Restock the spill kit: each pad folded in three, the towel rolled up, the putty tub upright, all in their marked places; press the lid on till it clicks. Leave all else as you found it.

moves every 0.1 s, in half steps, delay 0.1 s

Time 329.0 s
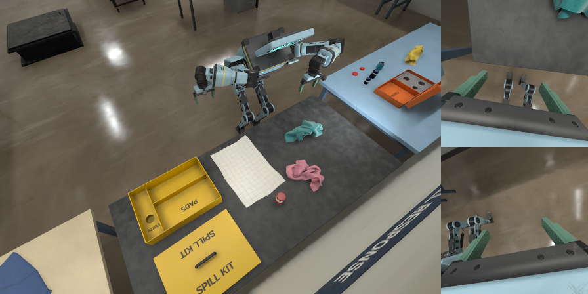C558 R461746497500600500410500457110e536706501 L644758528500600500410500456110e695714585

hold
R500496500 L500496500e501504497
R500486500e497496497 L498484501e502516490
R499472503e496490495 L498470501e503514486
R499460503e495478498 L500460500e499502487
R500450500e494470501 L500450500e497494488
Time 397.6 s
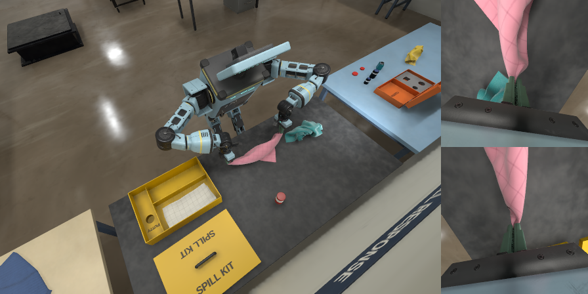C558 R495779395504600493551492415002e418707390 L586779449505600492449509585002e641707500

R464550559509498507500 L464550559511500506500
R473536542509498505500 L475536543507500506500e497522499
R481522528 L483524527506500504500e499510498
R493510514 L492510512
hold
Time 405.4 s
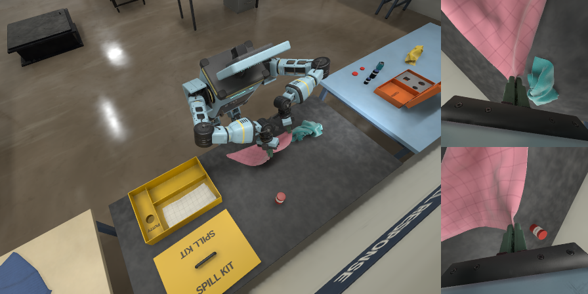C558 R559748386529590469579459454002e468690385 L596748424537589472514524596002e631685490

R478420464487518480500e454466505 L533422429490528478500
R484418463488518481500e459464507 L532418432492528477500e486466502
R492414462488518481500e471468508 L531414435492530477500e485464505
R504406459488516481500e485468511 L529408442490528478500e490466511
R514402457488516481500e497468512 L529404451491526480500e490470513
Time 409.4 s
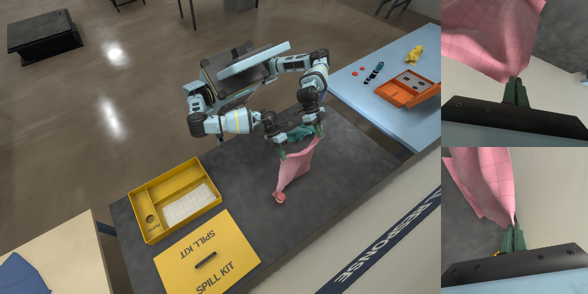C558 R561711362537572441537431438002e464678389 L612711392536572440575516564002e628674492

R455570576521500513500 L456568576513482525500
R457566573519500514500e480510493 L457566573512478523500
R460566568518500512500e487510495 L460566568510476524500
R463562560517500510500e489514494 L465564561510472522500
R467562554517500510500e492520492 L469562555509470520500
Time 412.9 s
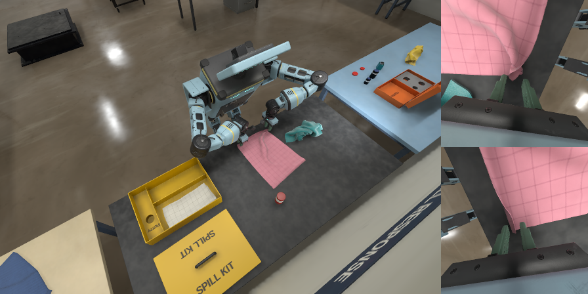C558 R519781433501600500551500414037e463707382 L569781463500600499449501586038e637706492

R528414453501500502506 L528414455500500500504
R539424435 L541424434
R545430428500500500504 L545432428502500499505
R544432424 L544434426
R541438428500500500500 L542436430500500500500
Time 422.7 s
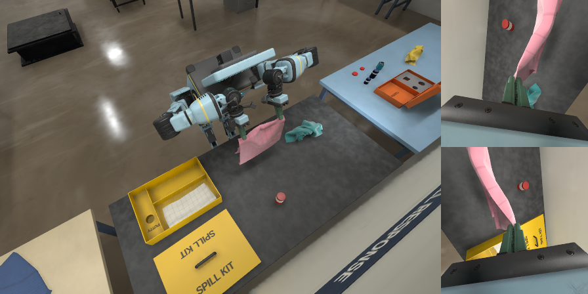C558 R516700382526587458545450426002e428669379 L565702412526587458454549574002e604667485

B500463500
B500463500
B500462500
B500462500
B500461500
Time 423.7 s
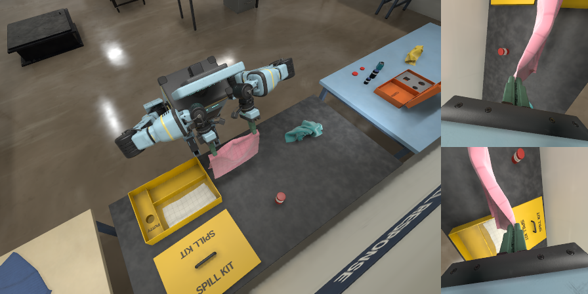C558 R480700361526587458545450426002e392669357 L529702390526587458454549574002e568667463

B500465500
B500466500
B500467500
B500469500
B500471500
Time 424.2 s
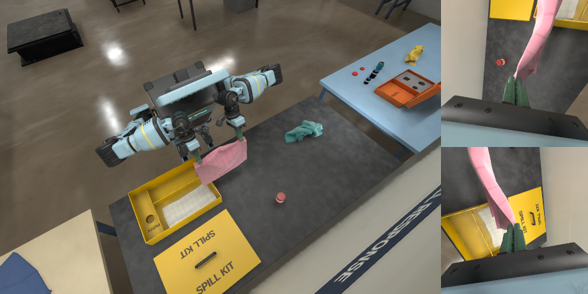C558 R463700351526587458545450426002e376669348 L513702380526587458454549574002e552667454

B500474500
B500476500
B500478500
B500481500
B500484500
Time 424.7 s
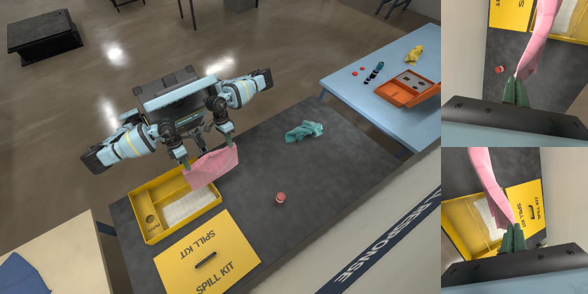C558 R452700344526587458545450426002e365669341 L501702373526587458454549574002e541667447

B500487500
B500491500
B500494500
B500496500
hold
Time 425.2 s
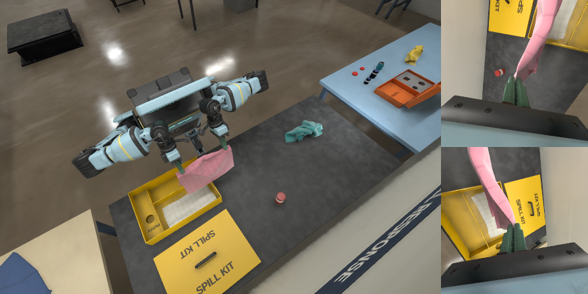C558 R447700341526587458545450426002e361669339 L496702371526587458454549574002e537667445

hold
hold
hold
hold
hold
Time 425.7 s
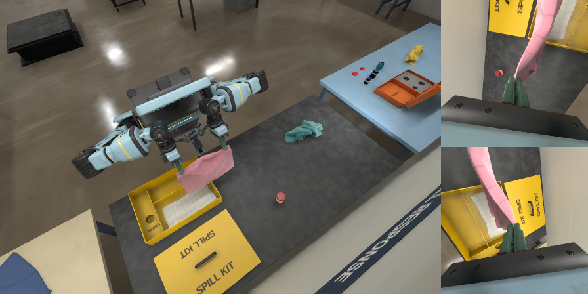C558 R447700341526587458545450426002e361669339 L496702371526587458454549574002e537667445

R477500488 L476500489
R452498475 L450498476
R430498463 L428498466
R419498459 L417498460e442476440
R416500458 L415498459e433476440
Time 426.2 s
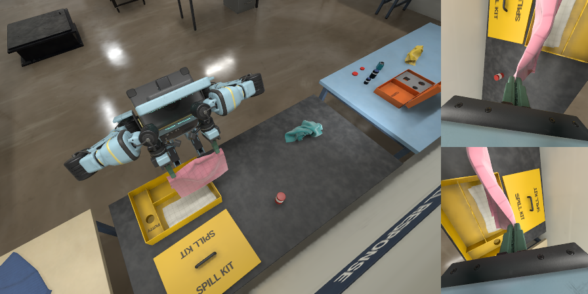C558 R433700334527587458545450426002e347674338 L482702364526587458454549574002e527663434

R415498459 L415496459e430480443
R416498458 L416498458
R422498460498500501500 L419496459497500499500
R439500470e444522518 L437498471
R462498482 L462498482
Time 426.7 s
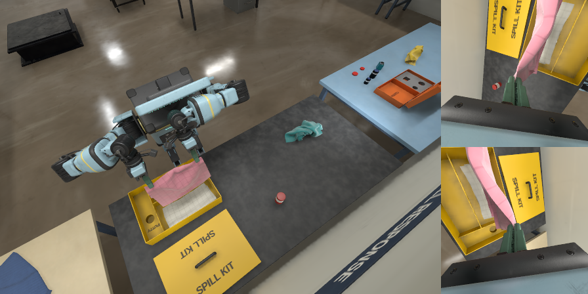C558 R412700323526587457545450426002e327683342 L461701353527587458454550574002e509660420

R484498494 L484500494
R497500497 L497502499
hold
hold
hold
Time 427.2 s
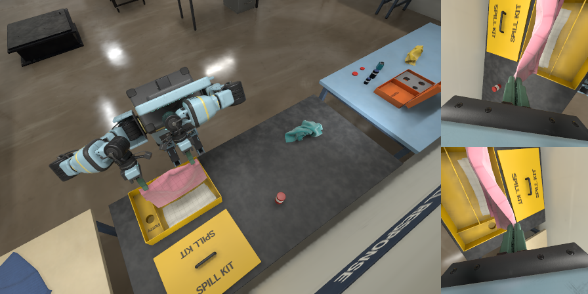C558 R410700322526587457545450426002e325683342 L459701352526587457454550573002e507660419

hold
L500498500
hold
L500498500
hold
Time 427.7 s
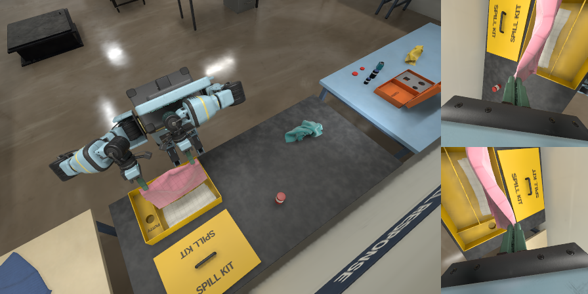C558 R410700322526587457545450426002e325683342 L459700352526587457454550573002e507660419

hold
hold
hold
R497520503 L497520503
R492544506503500501500 L492544506503500501500
R488564507 L490564507e503520486
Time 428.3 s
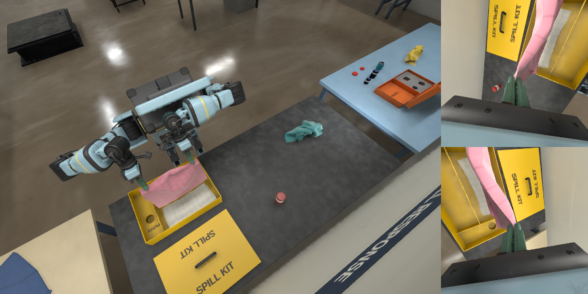C558 R410703323526587457545450426002e324686342 L458703353526587458454550574002e507662418

R488572507503500501500 L488572507503500501500e503520486
R488574507503500503500 L488574507503502503500e504526483
R491574504505500502500 L491574504506502504500e505530481
R497572497506500504500 L499572498506500504500
R504566489507500506500 L506568489507500506500
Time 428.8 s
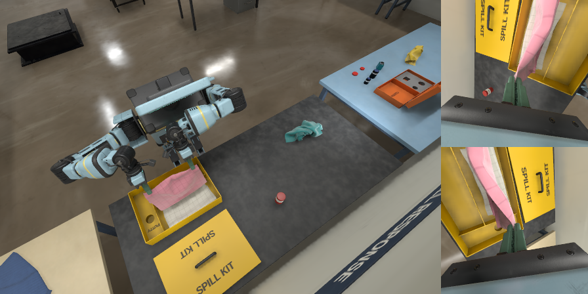C558 R407722324524589461546454424002e319694343 L455723354524589461454546576002e509669413

R519562472509500505500 L516562471509500505500
R528556455509500505500e529506481 L528554455509500505500
R533554444509500505500 L533552444507500506500
R534552444506500504500 L534552444507500506500
R533556446506500504500 L532556447509500505500e498544479
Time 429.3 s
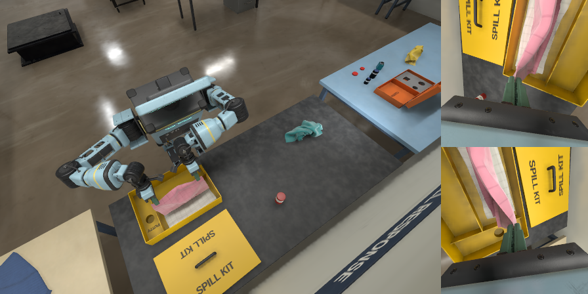C558 R413738314519593468549463421002e327697337 L462739344520593468451538579002e511681407

R531558450509500505500 L531558450509500505500e497542482
R530560452509500505500 L529560451507500506500e494544481
R528562455509500505500 L528562453507500506500
R520566470506500504500 L518564471507500506500
R505564491506500504500 L506564493506500504500
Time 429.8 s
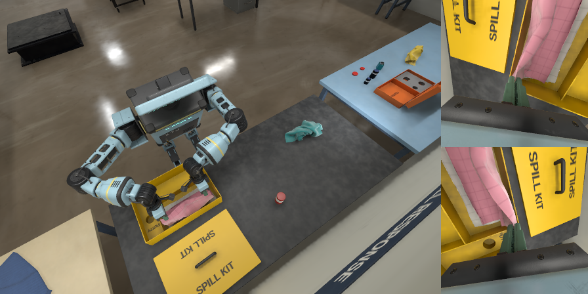C558 R421755301515596476550472418002e339702332 L470756330515596476450528582002e509694402

R484556524 L484558524505500502500
R468548551503500501500e467514510 L468550551e508510503
R463546560e458514514 L463546560501500502500
R464548559e462518514 L466548558
R467552554e469518513 L470550552
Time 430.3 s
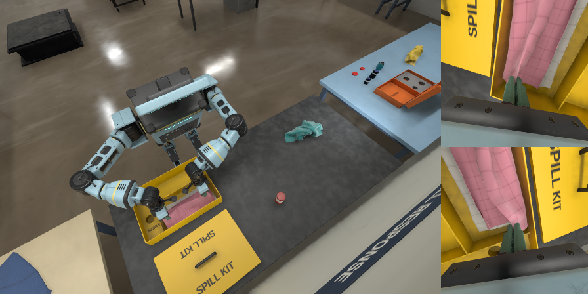C558 R415770310513597479551475418002e331708334 L464771340513597479449525582002e511699402

R471552549 L470550548
R469554548503500501500 L469556550
R470550546 L472552547
R478538536 L478538536
R488524523 L487522521
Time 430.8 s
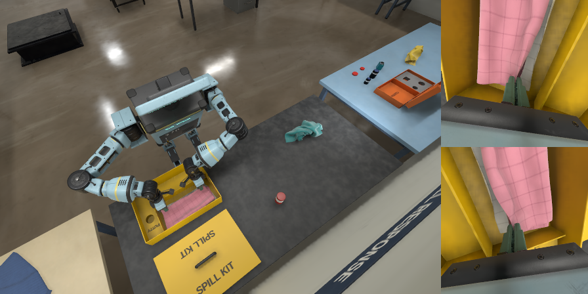C558 R407784323513597480551476417002e325713337 L456785353513597479449524582002e510705401

R496512511 L493512509
hold
L500500500
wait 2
R500498500500500500512 L500498500500500500512
R498492501498500501518 L498492501500500500517
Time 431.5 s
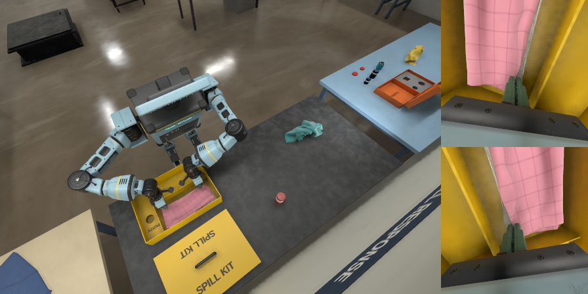C558 R406786325513597480551476417002e324713338 L455787355513597479449524583002e510706401

R495468504 L496468506
R495442509500500500503 L497442508500500500504e505460507
R499420503503500503500 L499420503503500501500e507450510
R504406494506500504507 L504406494508500503507e507452512
R511398484511500506500 L511400484511500506500e510454513
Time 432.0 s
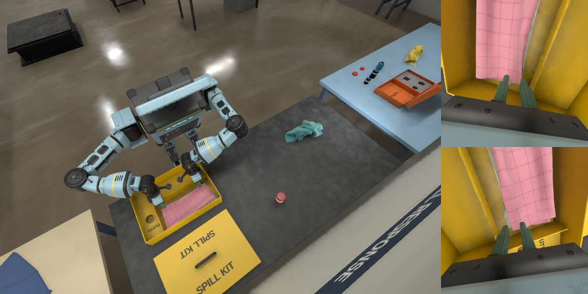C558 R406772326512597480551477417030e323707339 L454773356512597480449523583030e512696403

R514400481512500508500 L512402482511500506500
R513420484509500505500 L510420483509500505500
R508450488506500504500e515474495 L506448489506500504500e499490503
R503476492 L502476495e499490503
R501492497500500500503 L501494497500500500503
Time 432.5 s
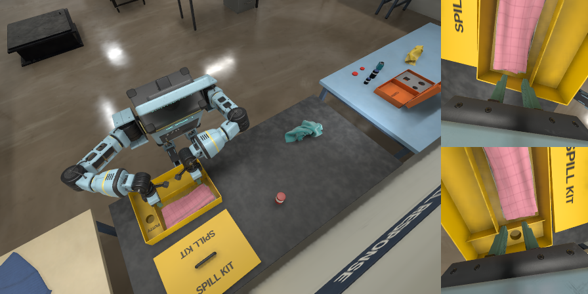C558 R408752322507599488552486416030e327699337 L456752352507599488448514584030e513690405

hold
hold
hold
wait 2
B500502500
B500505500
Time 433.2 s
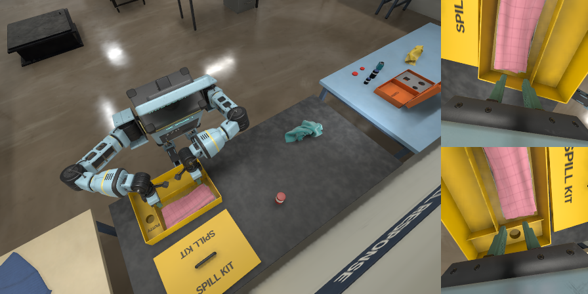C558 R408751322508599488552486416033e327699337 L457752352507599488448514584033e513689405

B500508500
B500511500
B500513500
B500515500
B500517500
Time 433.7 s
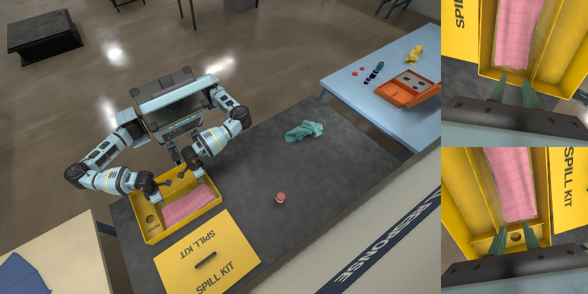C558 R413751325508599488552486416033e333699340 L461752355507599488448514584033e518689409

B500520500
B500523500
B500525501
B500526501
B500528500
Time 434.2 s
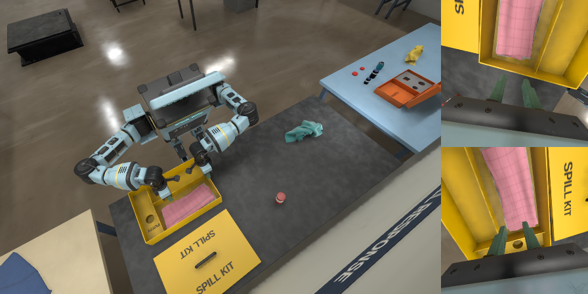C558 R423751331508599488552486416033e344699347 L472752361507599488448514584033e529689415

B500530500
B500532500
B500533500
B500535500
B500536500
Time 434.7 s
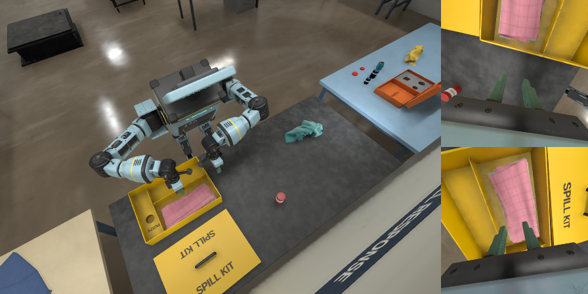C558 R438751340507599488552486416033e359699356 L486752370507599488448514584033e544689424

B499537501
B499537501
B500539500
B500540500
B500539500
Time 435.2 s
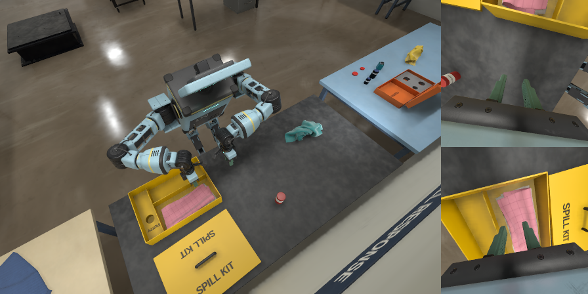C558 R456751351508599488552486416033e377699367 L504752381507599488448514584033e562689436

B500540500
B500540500
B500540501
B500539501
B500539500
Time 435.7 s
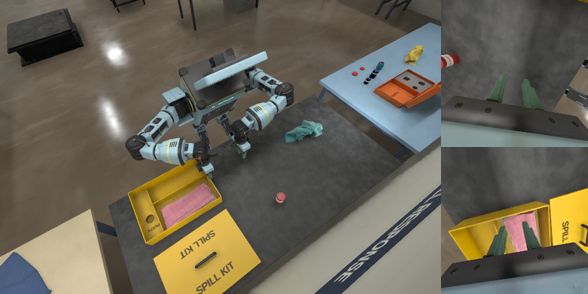C558 R475751362507599488552486416033e396699378 L523752392507599488448514584033e580689447

B500538500
B500537500
R500500500 B500536500
B500535500
B500534501
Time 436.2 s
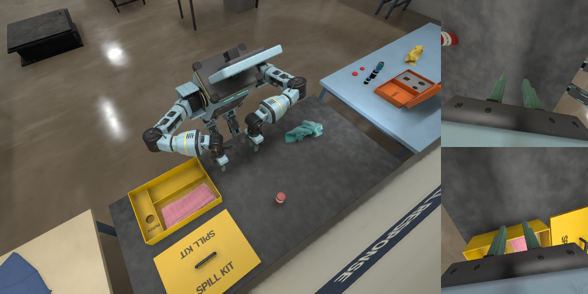C558 R492751373507599488552486416033e413699388 L541752403507599488448514584033e598689458

B500533501
B500531500
B500529500
B500527500
B500526500
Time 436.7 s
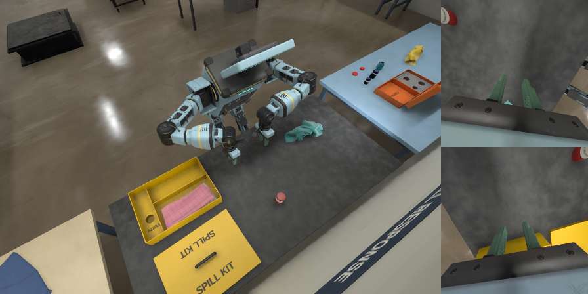C558 R507751382507599488552486416033e427699397 L555752412507599488447514584033e612689466

B499524500
B499521500
B500519500
B500516500
B500514501
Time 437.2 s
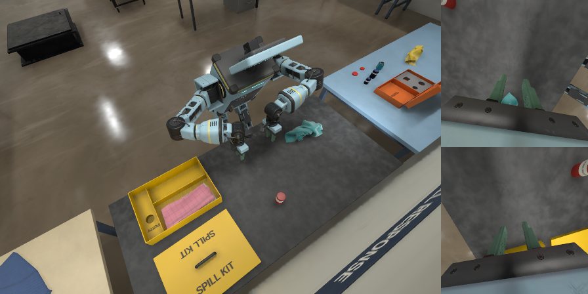C558 R517751388508599488552486416033e437699403 L565752418507599488448514584033e621689472

B500512501
B500509500
B500506500
B500503500
hold
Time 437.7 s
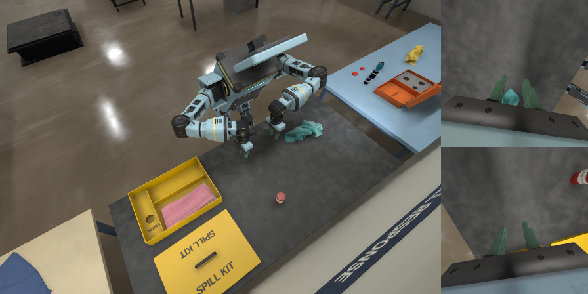C558 R522751391508599488552486416033e441699405 L570752421507599488447514584033e625689475

hold
R522504515500504500500 L524496511500500500503
R548508530503506501500 L554492525503500501507
R570510542503508503500 L580490535503500503500
R582512548503512503500 L592490541503500503505e574498560
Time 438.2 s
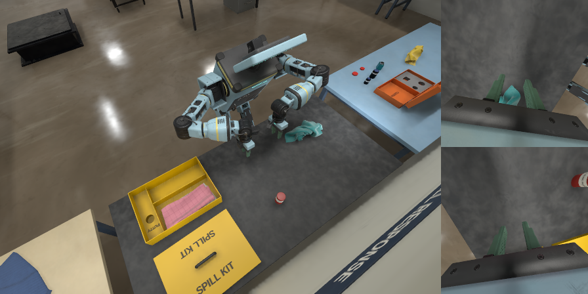C558 R528752395507599489550487414033e450698401 L577751424507599489447513584040e634689481

R583514551504512500500e593486477 L594488542503500503500e570494566
R581514552504512500500 L594488542505500502505e564496568
R581512552504512500500 L594488542
R583514551504512500503 L594488542504502500505
R583514551503512501500 L594488542505502502500
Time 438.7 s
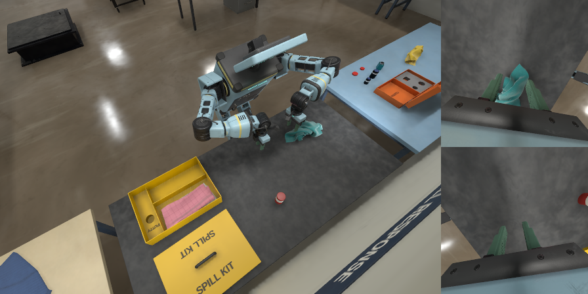C558 R551756409504600492540491409033e476696397 L603748436505600492447510585056e652689500

R583514551503512503500 L594488542503500503505e543504575
R583514551505512502500 L595488544503500503500
R583514551504512500500e595504518 L594486542503500503505
R583514551504512500500e591502524 L594488540505500502500
R583512551503512501500e591504530 L596486541504500500505
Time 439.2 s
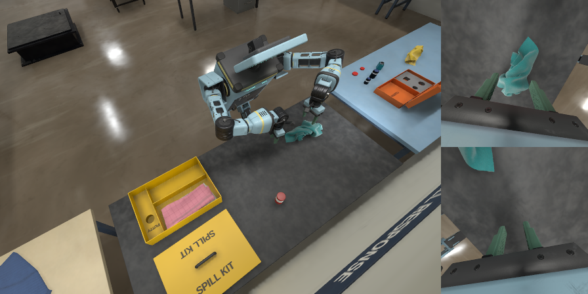C558 R574760423502600495529495404036e503698400 L629745448502600495448505585066e663692520

R583512551504512500500e589508535 L596486541503500501500
R581516552504512500500 L594490542505500502505
R583514551504512498500 L594486542
R580514548503512501500 L589488540503500501500
R560510537503508501500 L568492532503500501500e504500533
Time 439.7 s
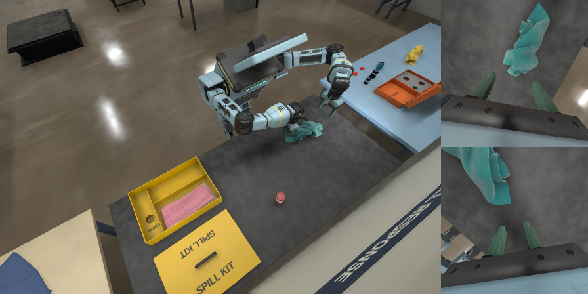C558 R597764437500600499518499402036e527702412 L655741459500600499448501585076e667695536

R538506523502504499500 L543496519
R517502508 L518496507
hold
hold
hold
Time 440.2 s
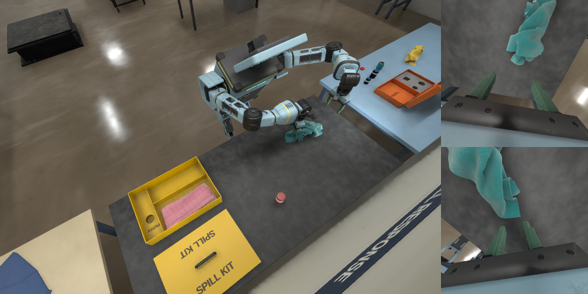C558 R604765441500600500514500401036e531703415 L663740463500600500448500585076e667694539

R500534500500502500500
R497568499e502530499
R496594500500502500500e504544500
R497598499500504500500e506550504
R498588501
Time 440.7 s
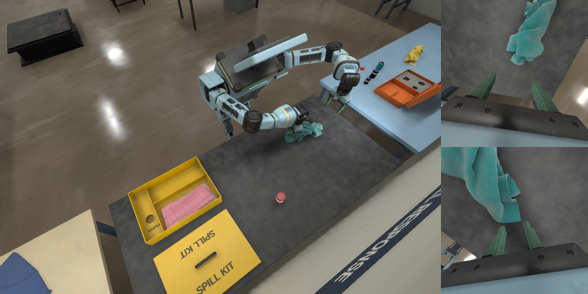C558 R603780441500600500513500401036e532712416 L663740463500600500448500585076e667695539

R500566500
R500542500
R500518500
R500506500
hold
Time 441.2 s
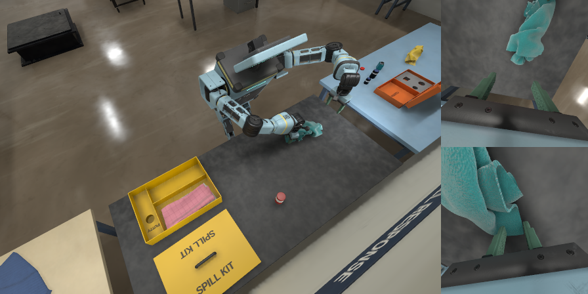C558 R603793441500600500512500401036e533718417 L663740463500600500448500585076e667694539

hold
R500504500500500500497
hold
R498506501500500500496
hold
R497508499500500500496
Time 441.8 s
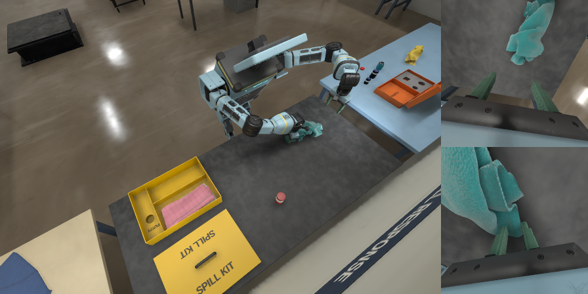C558 R603793441500600500512500401029e533718417 L663740463500600500448500585076e667694539

R496508500
R495508498500500500496
R497508499
R499508498499500503496
hold
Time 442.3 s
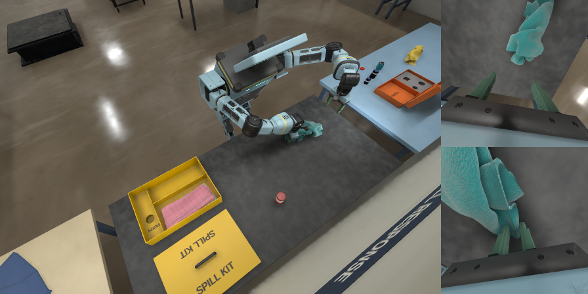C558 R603793441501600501512501401018e533718416 L663740463500600500448500585076e667694539

R501508497500500500496 L502500499
R501508497500500500500
R502508499498500501496
R502508499
R504508498500500500497
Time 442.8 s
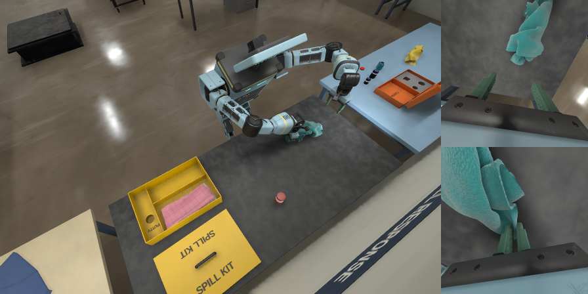C558 R604793441500600501512500401011e533718417 L663740463500600500448500585076e667694539

hold
R499508498500500500497
hold
R500508500
hold
R499502498 L499500498
R500480489499500498505 L495502493
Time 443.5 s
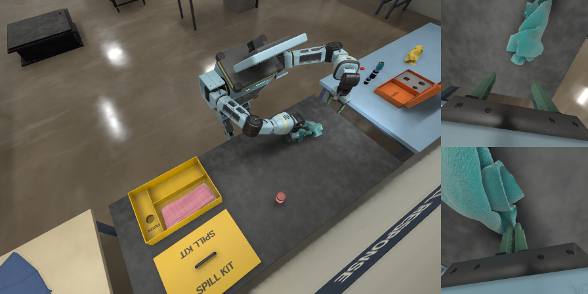C558 R604793441500600501512501401005e533719417 L663740463500600500448500585076e667694539

R498450479499500494500 L488504488
R496418471502500488500 L480504485
R497400468503498486500e462448468 L477504482
R498396466503498486500e462444473 L476506480
R498396466503498488500e462448477 L476506480
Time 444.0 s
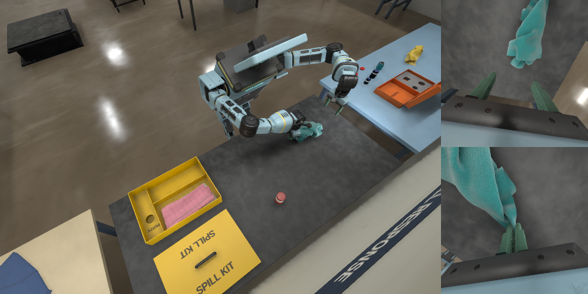C558 R603774435510600502513500401005e524707410 L659741459500600500448500585076e666694534

R498396466502498488500e462450482 L476506480
R498398466501498487500e465456485 L476506480
R498396466503498486500e464456487 L476504480
R497398468503498488500 L476506480
R498396470502498488500 L479506481
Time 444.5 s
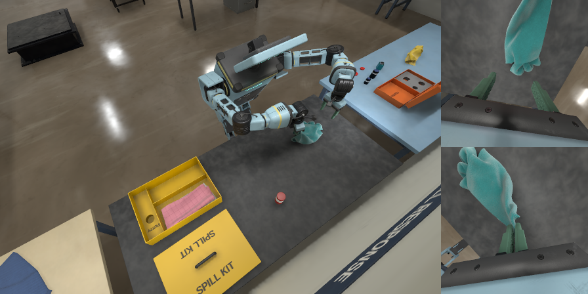C558 R603746425522597504515501401005e515695406 L652742453500600500448500585076e665693528

R499396472501498487500 L479508481
R499394472501498487500 L479504483
R500394474502498488500e483454507 L479504483
R500394474502498488500 L479504483
R498394475502500488500 L479504483
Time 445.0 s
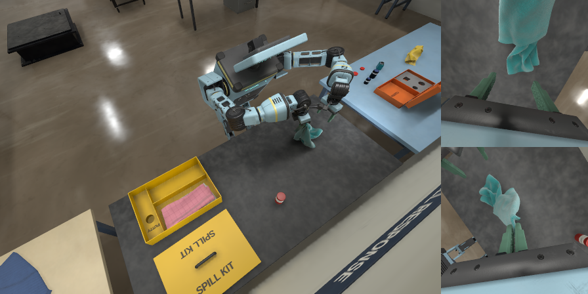C558 R602717418533594506517500401005e510684407 L647744448500600500448500585076e664693522

R498392475502500488500 L479504481
R499394477501498487500 L479504483
R499396478502498488500e501458522 L483504486
R497398482502498488500e504456524 L486504488
R497402488500500491500e511456530 L490502491
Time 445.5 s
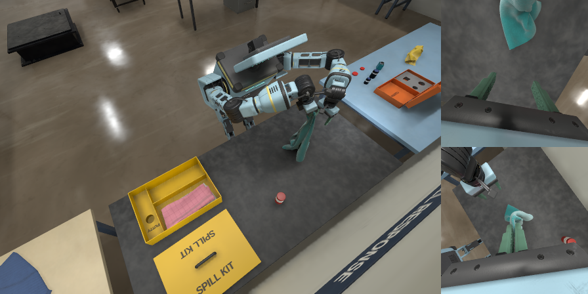C558 R601688411543590508518500402005e510673412 L641745444500600500448500585076e662693517

R496408491499500494500e518456536
R495410493500500496500e519454544 L499500498
R491418495500500496500
R479444487498498496500 L500500500
R466478478497496499500
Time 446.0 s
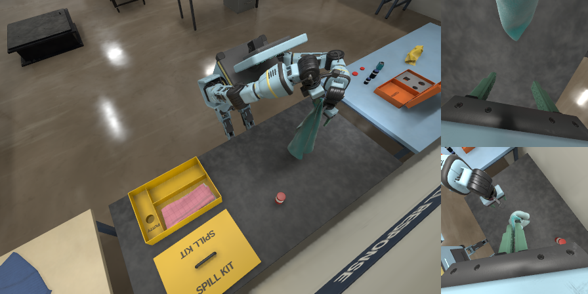C558 R599664410547588509519500402005e514663421 L640745443500600500448500585076e662693516

R455518472496498502500
R450546469497498503500 L497500497
R446560467496496506500 L492502492
R443562464494494507500 L486504488e493494483
R435564461493494509500 L479504483e490494476
